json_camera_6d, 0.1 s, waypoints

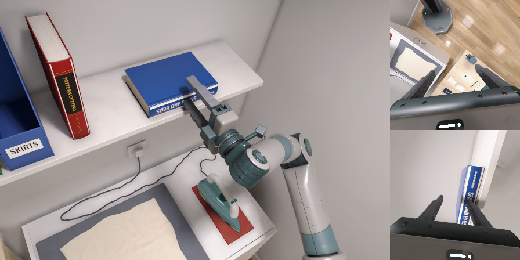R -13 -99 782, -52 -71 47, -12 61 78, 76. L -213 548 370, -13 61 78, -22 75 -62, 128. Camera 2132, 13 -61 -78
{"right": {"position": [-0.013, -0.099, 0.782], "rotation": [0.846, -0.346, 0.406, -0.125, 0.612, 0.781], "gripper": 0.076}, "left": {"position": [-0.213, 0.548, 0.370], "rotation": [0.966, 0.254, -0.040, -0.222, 0.749, -0.624], "gripper": 0.128}}

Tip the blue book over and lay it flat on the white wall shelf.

{"right": {"position": [-0.021, -0.106, 0.790], "rotation": [0.845, -0.348, 0.406, -0.124, 0.611, 0.782], "gripper": 0.076}, "left": {"position": [-0.213, 0.547, 0.371], "rotation": [0.966, 0.254, -0.040, -0.222, 0.749, -0.625], "gripper": 0.128}}
